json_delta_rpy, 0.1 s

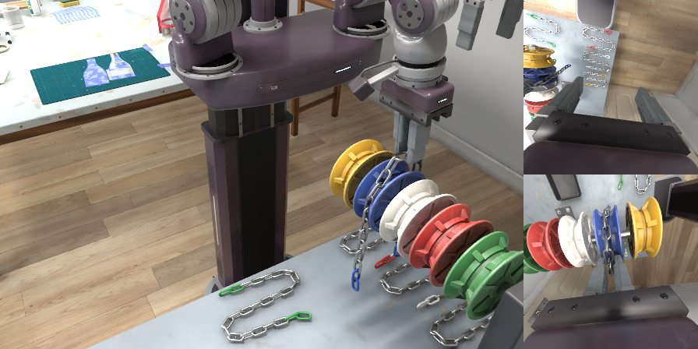R 445 -27 1162, 4 10 -99, -100 1 -4, 17. L 355 214 1267, 0 0 -100, 0 100 0, 94. Base. Camera 847 -519 1568, -69 39 -61, 50 87 -1

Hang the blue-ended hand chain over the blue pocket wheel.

{"right": {"position": {"x": -0.2, "y": 1.3, "z": -2.8}, "rotation": {"roll": 0.2, "pitch": 0.6, "yaw": 0.1}, "grip": 0.00}}
